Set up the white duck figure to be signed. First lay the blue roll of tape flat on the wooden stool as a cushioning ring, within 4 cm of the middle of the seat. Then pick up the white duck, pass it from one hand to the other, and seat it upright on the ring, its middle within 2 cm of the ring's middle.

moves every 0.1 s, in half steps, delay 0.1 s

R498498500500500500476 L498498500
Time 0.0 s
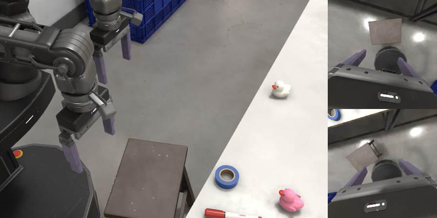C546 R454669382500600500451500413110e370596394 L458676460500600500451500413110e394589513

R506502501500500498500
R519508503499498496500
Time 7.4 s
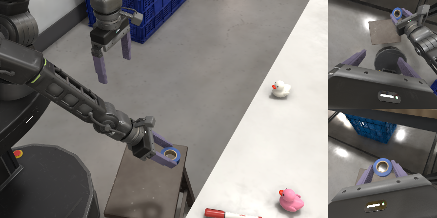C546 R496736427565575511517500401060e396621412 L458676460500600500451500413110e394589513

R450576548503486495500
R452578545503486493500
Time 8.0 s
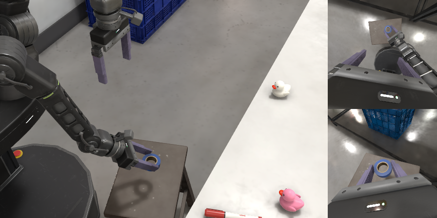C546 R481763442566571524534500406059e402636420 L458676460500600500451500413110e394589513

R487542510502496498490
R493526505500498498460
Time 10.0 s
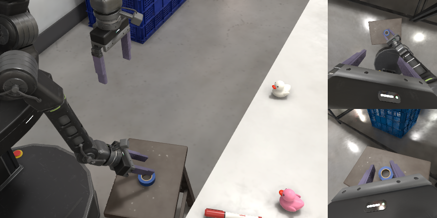C546 R478773445567569527537500407057e405646421 L458676460500600500451500413110e394589513

hold
hold
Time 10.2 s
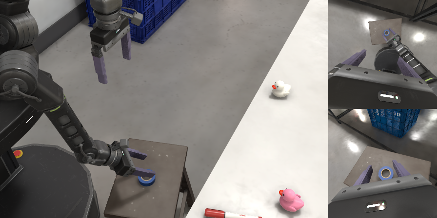C546 R478774445567569527537500407075e405646421 L458676460500600500451500413110e394589513

hold
hold
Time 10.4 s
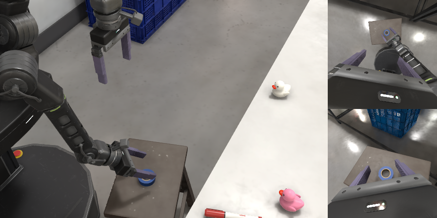C546 R478773445567569527537500407086e405646421 L458676460500600500451500413110e394589513

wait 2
R498504498
R498512498
R497524496
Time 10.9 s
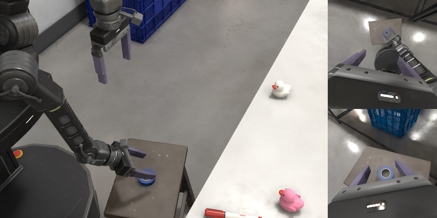C546 R478774445567569527537500407086e405646421 L458676460500600500451500413110e394589513

R497534494
R495538493
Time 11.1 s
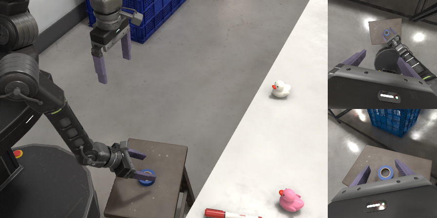C546 R478777445567569527538500407086e406649421 L458676460500600500451500413110e394589513

R493536495
R493530497
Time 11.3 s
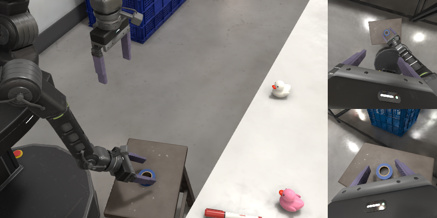C546 R477781444567569527538500407086e406653421 L458676460500600500451500413110e394589513

R496524499
R496518499
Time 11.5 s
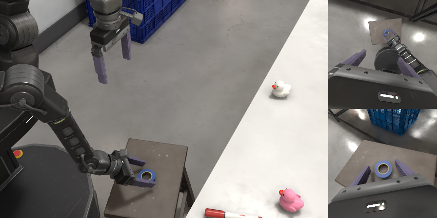C546 R477785444567569527538500407086e407657421 L458676460500600500451500413110e394589513

R498510498
R498504498
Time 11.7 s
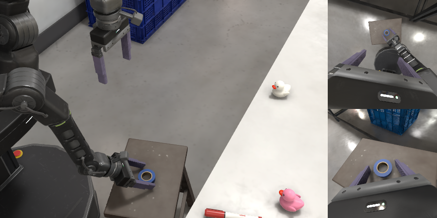C546 R476787444567569527537500407086e407659421 L458676460500600500451500413110e394589513

R498500500
hold
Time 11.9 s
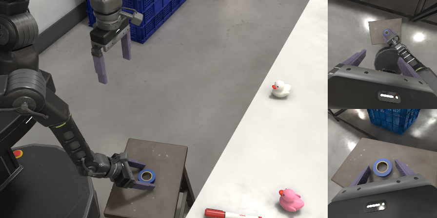C546 R476788444567569527537500407086e407660421 L458676460500600500451500413110e394589513

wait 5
R500498500
hold
hold
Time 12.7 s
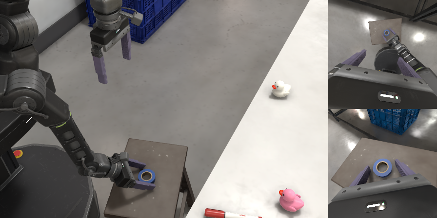C546 R476788444567569527538500407086e407660421 L458676460500600500451500413110e394589513

R498498500500500500460
R498498500500500500460
R498498500500500500460
R500498500500500500460
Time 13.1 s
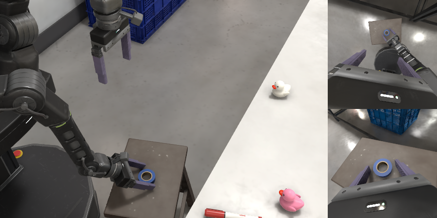C546 R476788444567570527537500407083e407660421 L458676460500600500451500413110e394589513

R500498500500500500460
R498498500500500500460
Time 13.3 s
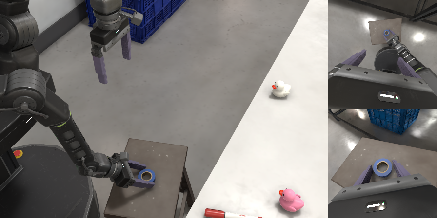C546 R476788444566570527537500407065e407660421 L458676460500600500451500413110e394589513

R498498498500500500490
R498498498500500500490
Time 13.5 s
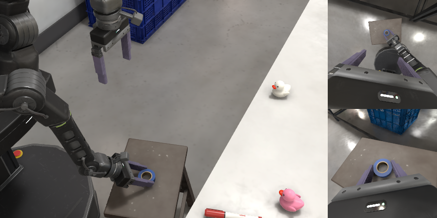C546 R476788444566570527537500407059e407659421 L458676460500600500451500413110e394589513

R500498500500500500490
hold
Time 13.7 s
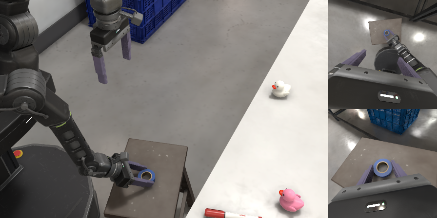C546 R476788444566570527537500407059e407659421 L458676460500600500451500413110e394589513

hold
hold
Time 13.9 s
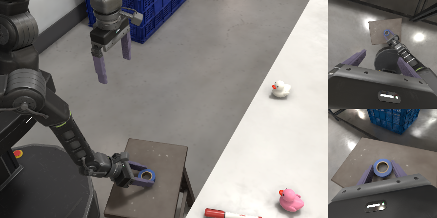C546 R477788444566570527537500407059e407659421 L458676460500600500451500413110e394589513

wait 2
R498488498
R498478500
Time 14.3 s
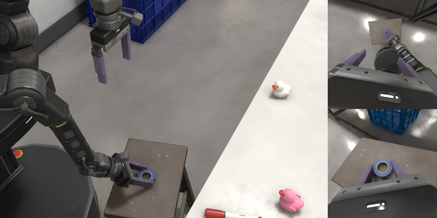C546 R476788444566570527537500407059e407659421 L458676460500600500451500413110e394589513

R503482506
R507490509
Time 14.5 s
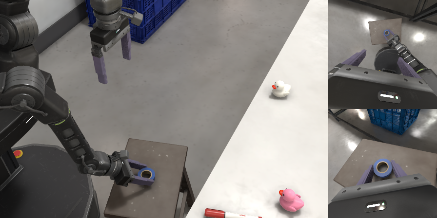C546 R477785444566570527538500407059e407657421 L458676460500600500451500413110e394589513

R507504507
R502516502
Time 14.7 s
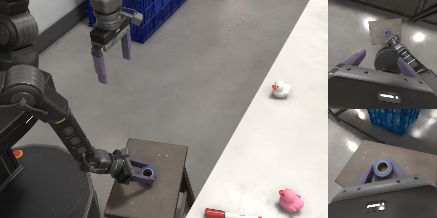C546 R478785445566570527538500407059e407657421 L458676460500600500451500413110e394589513

R500514500
R500508500500500498500
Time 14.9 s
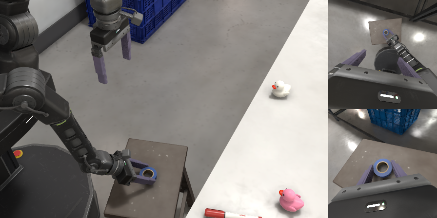C546 R478787446566570527537500407059e407659421 L458676460500600500451500413110e394589513

hold
hold
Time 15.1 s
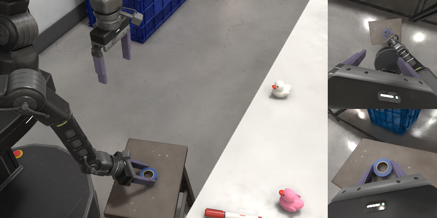C546 R478788446567569527538500407059e407660421 L458676460500600500451500413110e394589513

R498500498500500500521 L498498500500500500464
hold
hold
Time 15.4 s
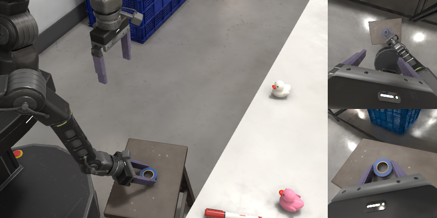C546 R478788446567569527538500407059e407660421 L458676460500600500451500413110e394589513

hold
hold
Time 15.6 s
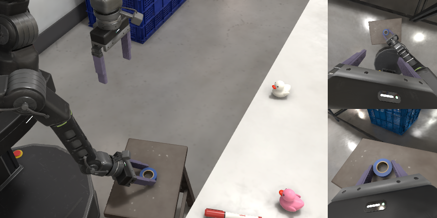C546 R478788446567570527538500407066e407660421 L458676460500600500451500413108e394589513

hold
hold
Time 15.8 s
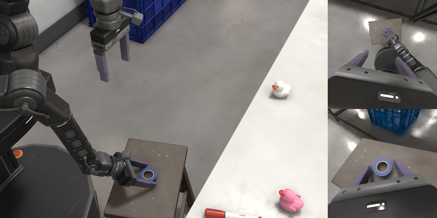C546 R478788446567570527538500407080e407660421 L458676460500600500451500413090e394589513

hold
hold
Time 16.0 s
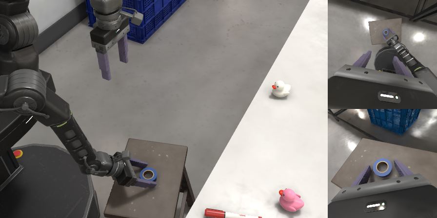C546 R478788446567570527538500407080e407660421 L458676460500600500451500413074e394589513

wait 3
L500500498
R500494500 L512500500500500498500
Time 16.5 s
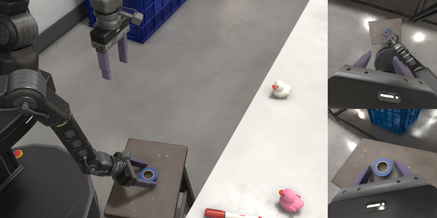C546 R478788446567569527538500407080e407660421 L458676460500600500451500413074e394589513

R500490500 L529502504499498494500
R498486500 L553508504497498490500
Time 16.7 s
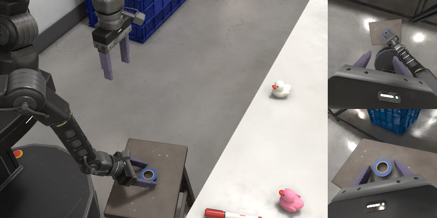C546 R478788446567569527538500407080e407660421 L460676461501600500451500413074e395589512

R498482500 L574510507494498489500
R498480500 L592510509491496483500
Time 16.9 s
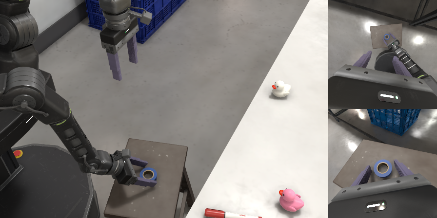C546 R478786446567569527538500407080e407659421 L467678461504600498452500412074e397589512

R498476500 L605508511491496479500
R498476498 L609506512490496475500
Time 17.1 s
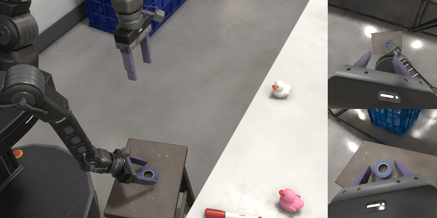C546 R478784446567569527538500407080e406657421 L478679463511599495453501412074e401590511

R500476498 L611504512490494473500
R498478500 L611500512488494471500
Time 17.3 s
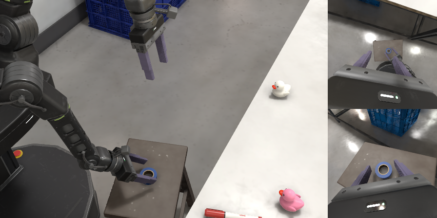C546 R478781445567569527538500407080e406654421 L491680464520598492455501411074e405591509

R500478502e497482505 L611498514488494471500
R500480500e495480507 L611496514488494471500
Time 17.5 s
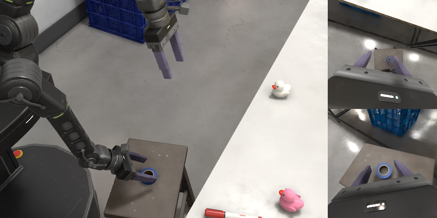C546 R478779446567569527538500407080e406652421 L503680466529595488457502410074e409592509

R498480498 L611494514487494469500
R500478500 L611494514487494469500
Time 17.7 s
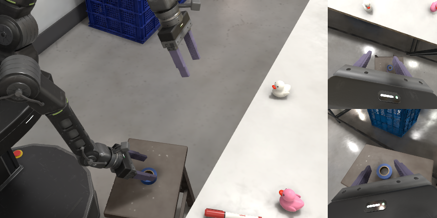C546 R478777446567570527538500407080e406650422 L516680467539591485459502409074e413594508

R498480500 L609494514488494471500
R498480500 L609496514488494471500
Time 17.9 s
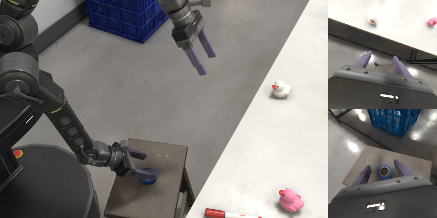C546 R478775446567570527537500407080e405648422 L529680469549585482462502408074e417596507

R500480500 L609498514487494469500
R498480500 L609502512487494469500
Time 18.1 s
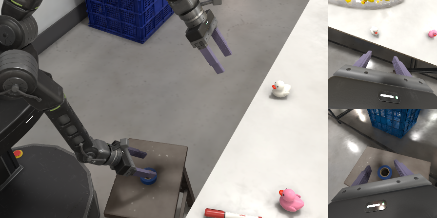C546 R478773446567569527538500407080e405646422 L541680471557579479464502407074e422599507

R498478500 L606510509490494471500
R500478500 L600520506490494473500
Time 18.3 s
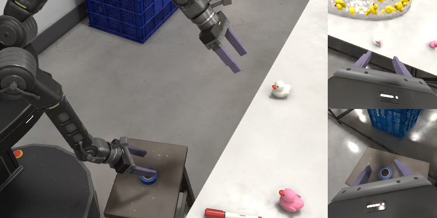C546 R478770446567569527538500407080e404644421 L553681473566572477466501406074e428604507

R500478500 L587530499491494477500
R498482500 L562532497491496483500
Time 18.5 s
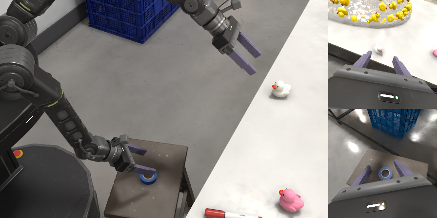C546 R478768446567569527538500407080e404642421 L564684473572565477468501405074e435610506

R498486498 L540526494494498487500
L520516497
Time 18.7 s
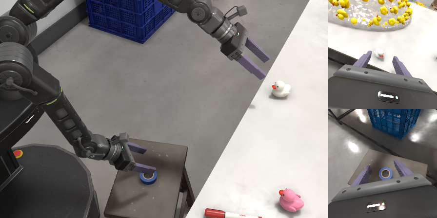C546 R478766446567569527538500407080e403640421 L571688473576561476469500405074e440616506

R498496500 L507508495499498496500
L501502496
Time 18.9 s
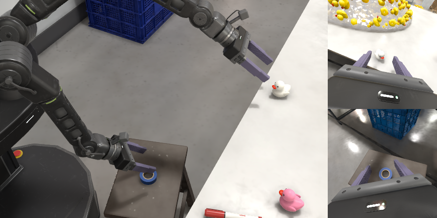C546 R478766446567570527538500407080e403639421 L573690473577559476470500405074e442619506

L497498496500500498500
hold
